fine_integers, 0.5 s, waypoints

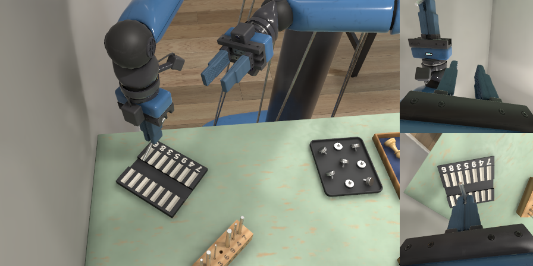R 510 76 141, -1 7 -100, -32 94 7, 5. L 388 131 262, 97 24 -6, -23 95 22, 34. Camera 715 480 742, -37 -46 -80, -77 64 -1
50964,7591,14112,-5098,30929,1167,476,38844,13089,26157,-200,16461,3602,3377

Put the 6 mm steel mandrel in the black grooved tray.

53650,4225,6949,-4087,27221,1072,34,38840,13122,26130,-193,16465,3618,3377
